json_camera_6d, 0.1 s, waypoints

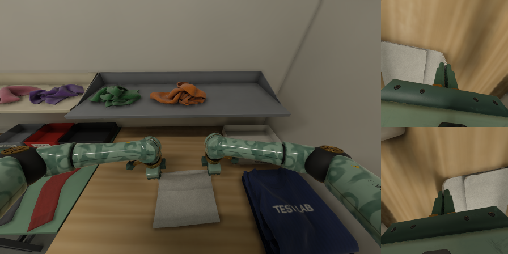R 92 208 611, -1 68 73, 7 73 -68, 3. L -148 218 593, -1 68 74, -7 -74 67, 4. Base. Head 0 40. Camera 639, 0 -76 -64
{"right": {"position": [0.092, 0.208, 0.611], "rotation": [0.998, -0.043, 0.051, 0.066, 0.731, -0.679], "gripper": 0.003}, "left": {"position": [-0.148, 0.218, 0.593], "rotation": [-0.998, 0.043, -0.051, -0.066, -0.736, 0.673], "gripper": 0.004}, "base": [0.000, 0.000, 0.000], "head": [-0.001, 0.699]}

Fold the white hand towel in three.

{"right": {"position": [0.092, 0.225, 0.573], "rotation": [0.998, -0.049, 0.046, 0.067, 0.794, -0.605], "gripper": 0.001}, "left": {"position": [-0.148, 0.233, 0.556], "rotation": [-0.998, 0.041, -0.054, -0.065, -0.795, 0.603], "gripper": 0.002}, "base": [0.000, 0.000, 0.000], "head": [-0.004, 0.700]}
